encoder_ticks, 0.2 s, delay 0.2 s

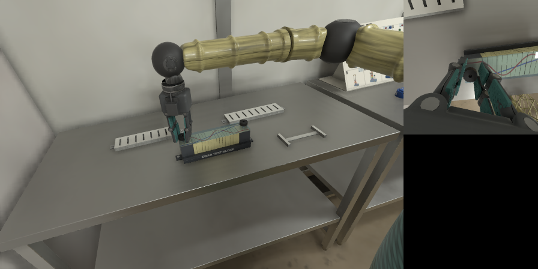R joints 93 -1 92 87 -87 -92 -67, 637 307 94, 0 0 -100, -42 -91 0, 26. Torso joints 594. Base. Camera 95 359 457, 80 -17 -57, -27 -96 -10
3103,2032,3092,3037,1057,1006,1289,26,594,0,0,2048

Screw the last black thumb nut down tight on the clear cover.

3103,2033,3089,3043,1055,1009,1817,0,596,0,0,2048
